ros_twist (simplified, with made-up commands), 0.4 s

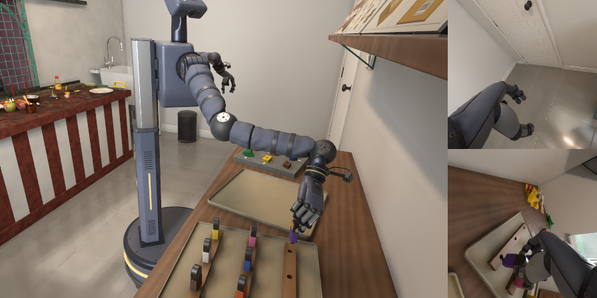R 221 -809 105, -41 15 -90, -34 -94 0, 12, tips 15 27 124, 16 64 125, 7 44 67, -10 41 59, -21 40 53. L 418 330 242, 0 0 -100, -92 -38 0, 51, tips 15 -13 124, 24 -79 125, 6 -80 125, -10 -40 66, -21 -39 60. Base. Camera -213 -1350 597, 32 86 -39, 94 -33 5

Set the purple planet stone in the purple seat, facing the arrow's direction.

right_twist: {linear: {x: 0.164, y: 0.105, z: 0.026}, angular: {x: -0.01, y: -0.02, z: 1.17}}
right_gripper: {position: 0.000}
right_thumb: {thumb_x: 0.000, thumb_y: 0.000, thumb_z: 0.000}
right_index: {index_x: 0.000, index_y: 0.000, index_z: 0.000}
right_middle: {middle_x: 0.000, middle_y: 0.003, middle_z: -0.008}
right_ring: {ring_x: 0.000, ring_y: 0.000, ring_z: -0.004}
right_little: {little_x: -0.001, little_y: 0.003, little_z: -0.004}
left_twist: {linear: {x: 0.001, y: -0.002, z: 0.000}, angular: {x: 0.00, y: 0.00, z: 0.00}}
left_gripper: {position: 0.052}
left_thumb: {thumb_x: 0.000, thumb_y: 0.000, thumb_z: 0.000}
left_index: {index_x: 0.000, index_y: 0.000, index_z: 0.000}
left_middle: {middle_x: 0.000, middle_y: 0.000, middle_z: 0.000}
left_ring: {ring_x: 0.000, ring_y: 0.000, ring_z: 0.000}
left_little: {little_x: 0.000, little_y: 0.000, little_z: 0.000}
cmd_vel: {linear: {x: 0.000, y: 0.000}, angular: {z: 0.000}}
